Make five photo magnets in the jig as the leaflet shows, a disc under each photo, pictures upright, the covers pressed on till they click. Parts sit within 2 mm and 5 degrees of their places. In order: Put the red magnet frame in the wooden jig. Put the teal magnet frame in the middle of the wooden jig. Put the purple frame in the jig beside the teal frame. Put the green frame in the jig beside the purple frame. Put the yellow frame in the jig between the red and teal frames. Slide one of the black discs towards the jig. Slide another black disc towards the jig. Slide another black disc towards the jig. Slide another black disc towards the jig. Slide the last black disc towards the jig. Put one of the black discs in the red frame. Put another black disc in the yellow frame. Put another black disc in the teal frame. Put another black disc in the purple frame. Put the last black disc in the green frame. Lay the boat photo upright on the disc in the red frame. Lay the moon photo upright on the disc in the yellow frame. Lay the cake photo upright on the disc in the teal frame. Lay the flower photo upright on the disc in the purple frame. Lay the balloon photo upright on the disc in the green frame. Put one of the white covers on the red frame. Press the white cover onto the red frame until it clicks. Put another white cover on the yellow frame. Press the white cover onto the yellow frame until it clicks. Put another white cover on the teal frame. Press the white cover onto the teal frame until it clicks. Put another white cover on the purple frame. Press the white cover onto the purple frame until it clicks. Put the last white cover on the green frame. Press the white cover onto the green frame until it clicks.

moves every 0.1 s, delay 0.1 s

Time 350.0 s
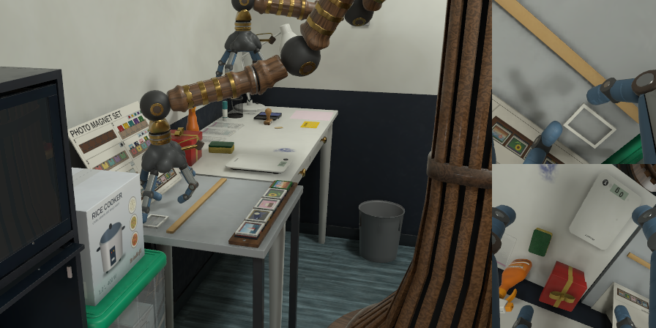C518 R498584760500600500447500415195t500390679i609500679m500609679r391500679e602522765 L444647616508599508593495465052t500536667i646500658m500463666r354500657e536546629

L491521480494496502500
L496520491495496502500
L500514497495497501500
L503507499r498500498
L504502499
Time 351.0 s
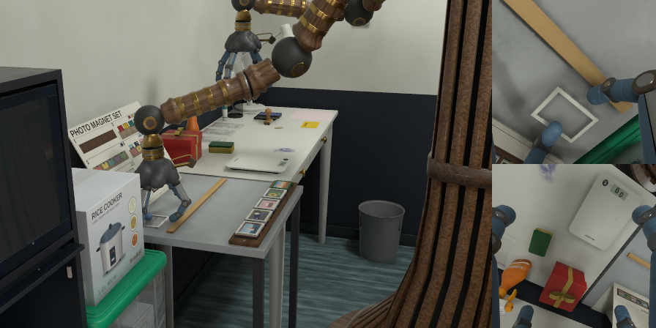C518 R498584760500600500447500415195t500390679i609500679m500609679r391500679e602522765 L442656608506600498596493471052t500536667i646500658m500464666r358499661e533546626

L493493502502498506500r492502492
L492495502501499505500r491501491
L493498501r493499493
L495499500
Lr492498492
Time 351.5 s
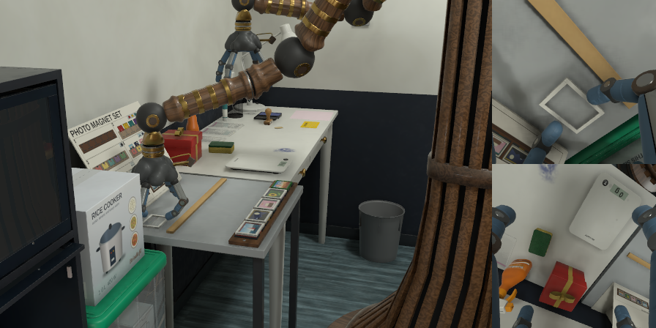C518 R498584760500600500447500415195t500390679i609500679m500609679r391500679e602522765 L438655610500600500596500474052t500536667i646500658m500464666r357502660e534546627

hold
Lr491497491
hold
L499500499r491497490
L499501499501502500500r490497490
L499503499r491498490
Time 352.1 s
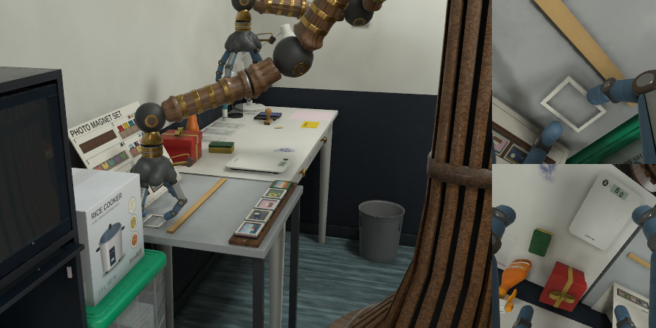C518 R498584760500600500447500415195t500390679i609500679m500609679r391500679e602522765 L437655610500600500597500474052t500536667i646500658m500464666r356500659e533546627

L500506499r491498490
L500506499r495499493
L500504498r495499494
Lr495500494
L501501499501501500500t500501500r495500494
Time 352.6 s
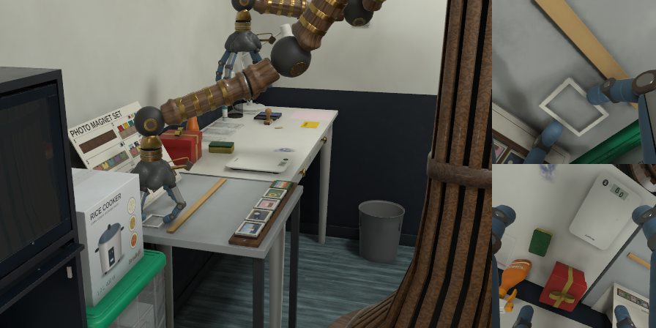C518 R498584760500600500447500415195t500390679i609500679m500609679r391500679e602522765 L437658609500600500596500473052t500535666i646500658m500464666r355499659e532546625

Lr495500493
Lr495500493
Lt500499499m500501499r494501493
Lt500498499i498500502m500503499r499501499
L502499499i496500503r502501501
Li496500504r502501502
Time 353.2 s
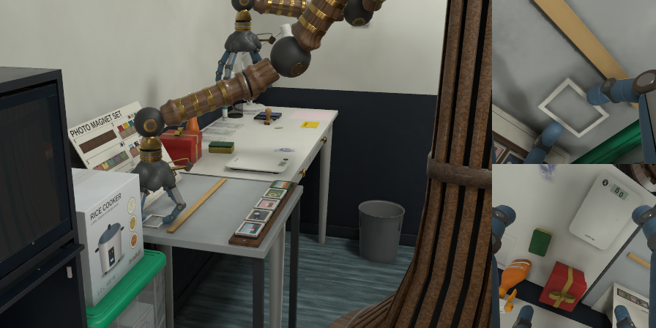C518 R498584760500600500447500415195t500390679i609500679m500609679r391500679e602522765 L437658609500600500596500472051t500535666i644500660m500464666r358500661e532546625

Lr501500501
L501499501i495500504r499500499
Li497500503
hold
Li498500501r502500501
Li499500500r503500502
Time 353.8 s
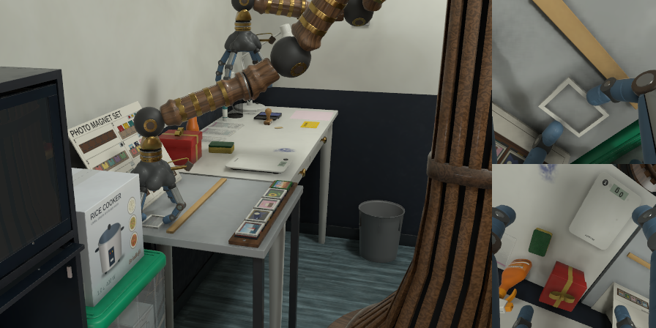C518 R498584760500600500447500415195t500390679i609500679m500609679r391500679e602522765 L437658609500600500596500472051t500535666i638500664m500465666r361500663e532546625

Li499500500r504500503
L501498499i498500501
L501496499
L501492500t500499499m500501499
L502486501
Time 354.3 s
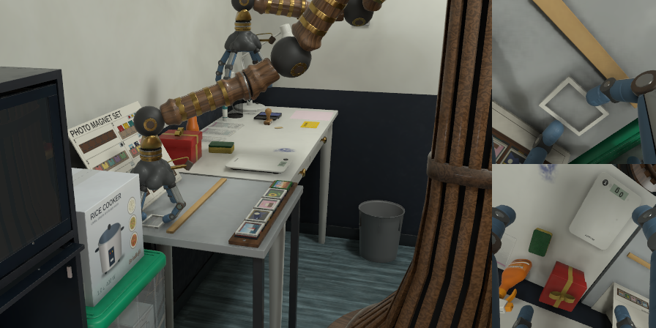C518 R498584760500600500447500415195t500390679i609500679m500609679r391500679e602522765 L437656610500600500596500472049t500535665i635500666m500466665r364500666e533546626

L508478503
L516473508
L529480517e535514504
L540490525e547525487
L546497529m500502499e550529471
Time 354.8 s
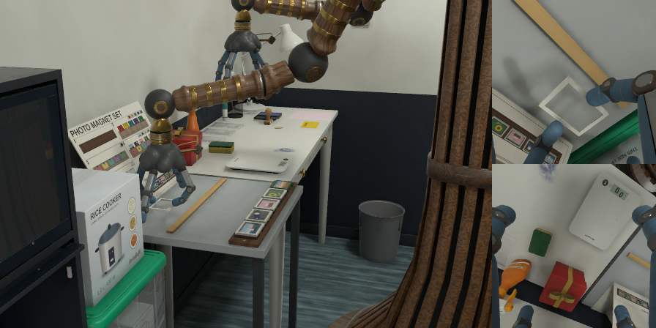C518 R498584760500600500447500415195t500390679i609500679m500609679r391500679e602522765 L448646617499600500596501472049t500534665i635500666m500466665r364500666e551554627

L547500529e545527461
L546501529e537523453
L546502529e529519449
L548502529
L548502529
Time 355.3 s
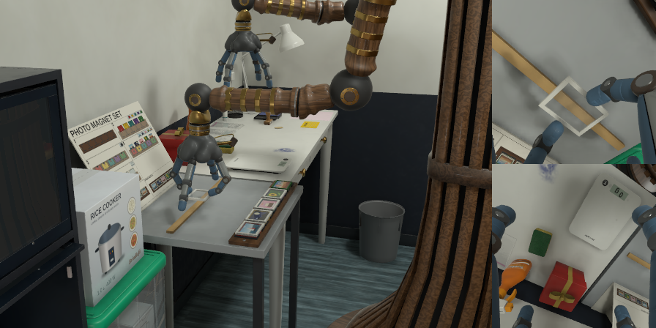C518 R498584759500600500447500415195t500390679i609500679m500609679r391500679e602522765 L472646634499600499596501472049t500535665i635500666m500466665r365500666e572566600

L547501530
L547500529
L546500528
L546501529
L547501529
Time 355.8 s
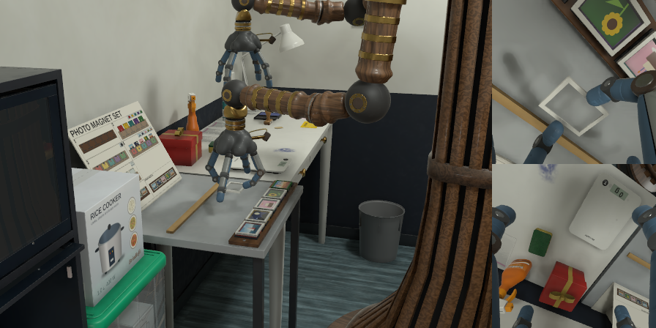C518 R498584760500600500447500415195t500390679i609500679m500609679r391500679e602522765 L497646650499600500596501472049t500535665i635500666m500466665r365500666e576568581

L547500529
L546500529
L546500529
L544501528
L540502525
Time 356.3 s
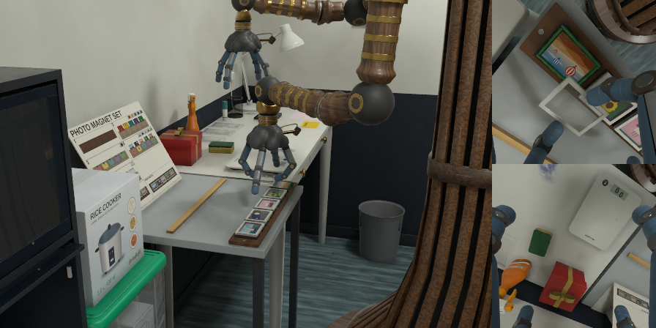C518 R498584760500600500447500415195t500390679i609500679m500609679r391500679e602522765 L522646667499600500596501472049t500535665i635500666m500466665r365500666e577568578

L529506518
L516509509
L507508503m500501499
L502505500
L500502499
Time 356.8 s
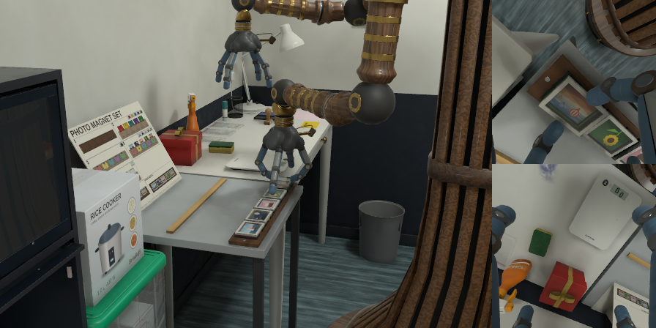C518 R498584760500600500447500415195t500390679i609500679m500609679r391500679e602522765 L530650673500600500596500472049t500535665i635500666m500466665r365500666e578568580

hold
Lt500498499
hold
L500500499
L500503499t500499499m500502499
L499505499500501500500
L499504499
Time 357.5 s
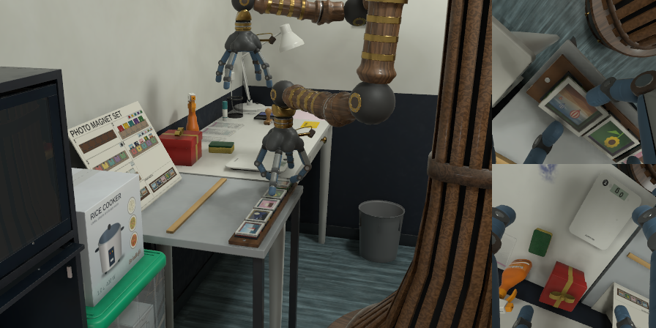C518 R498584760500600500447500415195t500390679i609500679m500609679r391500679e602522765 L530651672500600500596500472049t500535665i635500666m500465665r365500666e578568580

L500502500
hold
hold
hold
Lm500501500
Lt500499500m500501500
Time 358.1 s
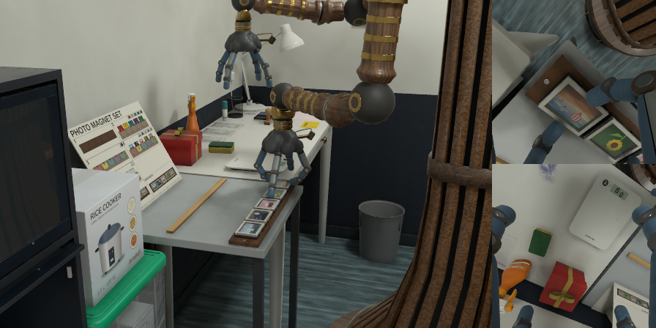C518 R498584760500600500447500415195t500390679i609500679m500609679r391500679e602522765 L529652673500600500596500471049t500535665i635500666m500465665r365500666e578568581

L500498499t500501501m500499501
L500496499t500502502m500499502
L501495499i501500500r499500500
L501495499i506500496m500499501r495500496
Li508500494r493500494
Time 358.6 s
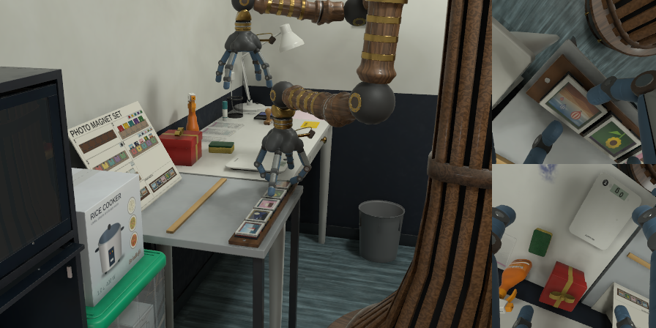C518 R498584760500600500447500415195t500390679i609500679m500609679r391500679e602522765 L530651673500600500596500471052t500536667i637500665m500464667r363500665e578568580

Li507500494r493500494
Li505500496r494500495
L500499499i503500497
Lr498500498
hold
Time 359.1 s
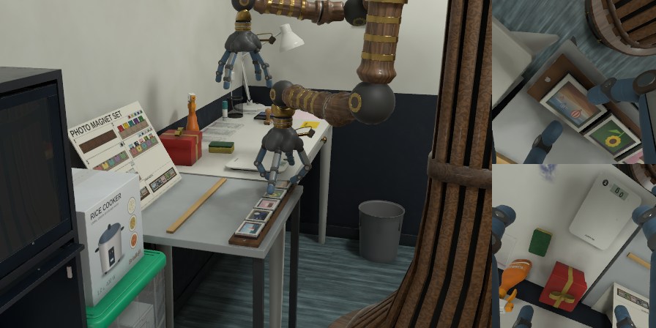C518 R498584760500600500447500415195t500390679i609500679m500609679r391500679e602522765 L529650673500600500596500471053t500536667i643500660m500464667r355500658e578568580

Lt500498498i503500497m500502496r499500499
Lt500495496m500504496
Lm500504497
Lm500504499
hold
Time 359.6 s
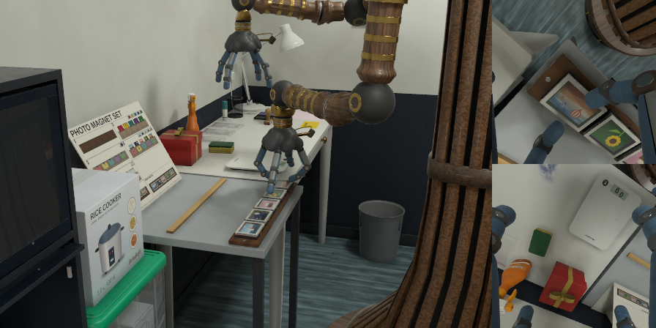C518 R498584760500600500447500415195t500390679i609500679m500609679r391500679e602522765 L529650673500600500596500471044t500532663i641500662m500468663r354500657e578568580

Lt500499500
Lt500502501m500502499r501500501
Lt500501501i502500498m500503499r505500504
Lt500499500i505500496m500499500r500500501
Lt500500499i504500497m500501499r501500501
L501500499t500498499i505500496m500499500r497500498
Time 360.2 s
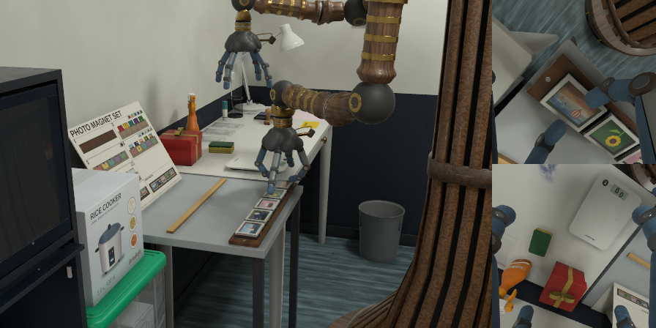C518 R498584760500600500447500415195t500390679i609500679m500609679r391500679e602522765 L529650673500600500596500471041t500532663i641500662m500471662r356500659e578568580

L501503499i503500497m500499501
L502506499i502500498m500499501
L501508499i502500498
L501508499i504500496
L500508499
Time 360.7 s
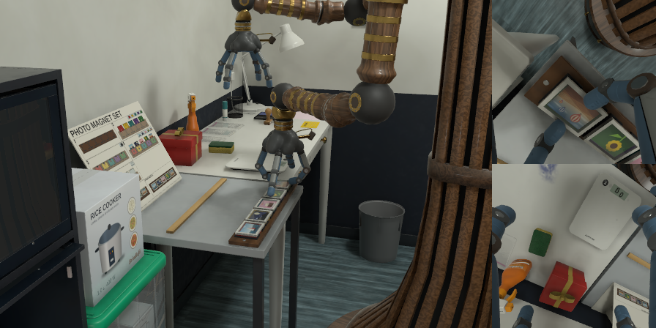C518 R498584760500600500447500415195t500390679i609500679m500609679r391500679e602522765 L530653673500600500596500471040t500530662i643500660m500470662r354500657e578568581

L501511498t500500501
L500514498t500501501i502500498m500499501
L500516498t500500501i500500499m500501501r502500502
L500515498i499500501r504500503
Li499500501r505500504
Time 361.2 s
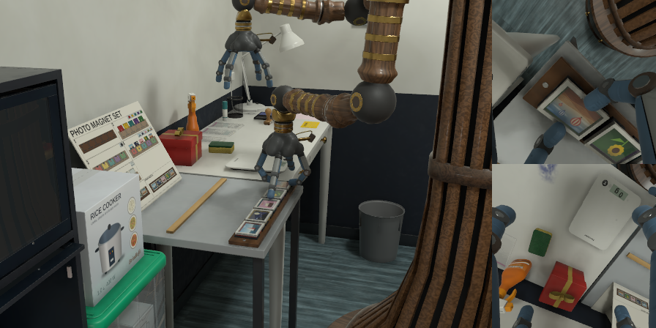C518 R498584759500600500447500415195t500390679i609500679m500609679r391500679e602522764 L530654673500600501596501471041t500531659i641500662m499470659r354500658e578568581

L500514498r505500504
Lr508500506
L500513498i499500500r505500504
L500506498t500506510i501500499m501493509
L501496497t500521517i504500496m501480515r500500501
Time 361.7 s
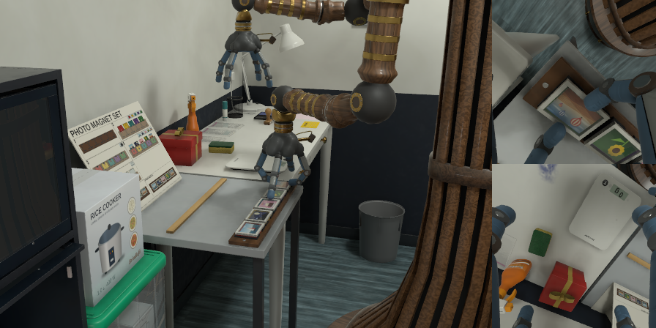C518 R498584759500600500447500415195t500390679i609500679m500609679r391500679e602522764 L530654673500600500596500471041t500531659i640500663m499470659r357500660e578568582

L501479496t500532518i506500495m501472516r498500498e496499492
L503464493t500533514m500465515r495500496e495499488
L507455487t500516504m500479507r497500497e495498482
L510454478t500506502m500491503
L513458470t500500499
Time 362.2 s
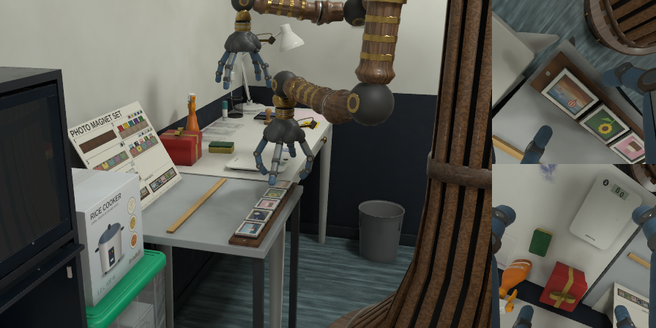C518 R498584760500600500447500415195t500390679i609500679m500609679r391500679e602522765 L531638669499600501596501471109t500564679i646500658m500435679r355500658e576567572

L515463465t500500499
L516468463
L515472465
L512479473
L509486482e497495485
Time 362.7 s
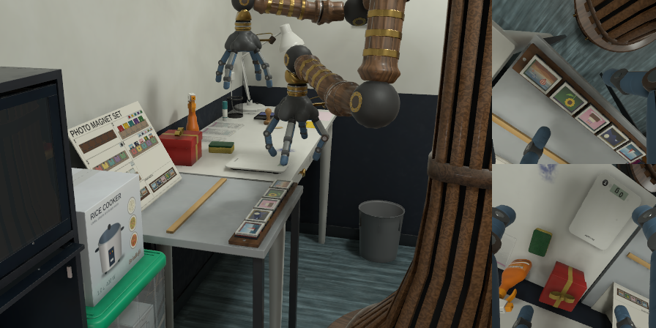C518 R498584759500600500447500415195t500390679i609500679m500609679r391500679e602522765 L539620652499600501596501471110t500564678i646500658m500435679r354500657e574563552

L505493490
hold
hold
hold
hold
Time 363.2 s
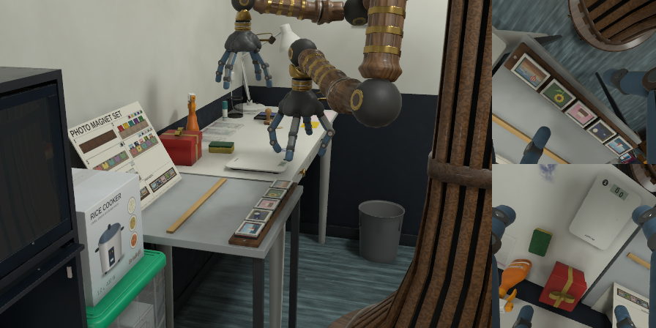C518 R498584760500600500447500415195t500390679i609500679m500609679r391500679e602522764 L541617648500600500596500471110t500564678i646500658m500435679r354500657e573562550

hold
hold
hold
hold
hold
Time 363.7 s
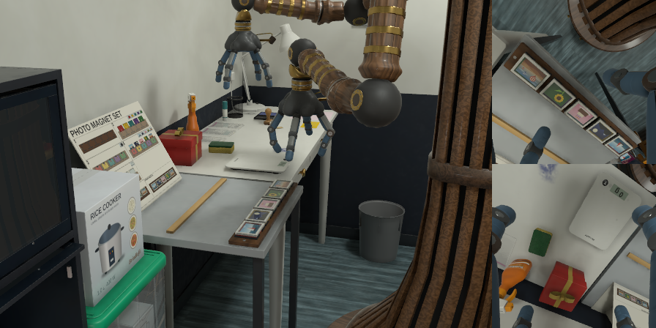C518 R498584760500600500447500415195t500390679i609500679m500609679r391500679e602522764 L541617648500600500596500471110t500564678i646500658m500435679r354500657e573562550

hold
hold
hold
hold
hold
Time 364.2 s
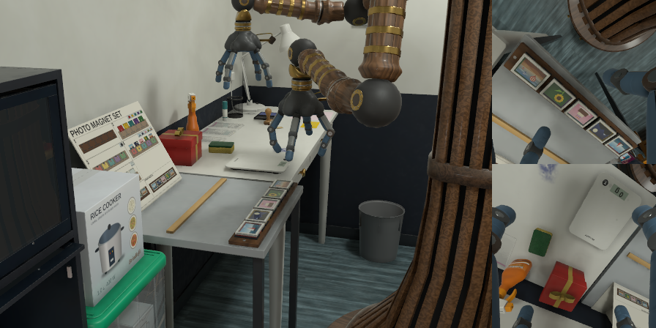C518 R498584760500600500447500415195t500390679i609500679m500609679r391500679e602522764 L541617648500600500596500471110t500564678i646500658m500435679r354500657e573562550

done
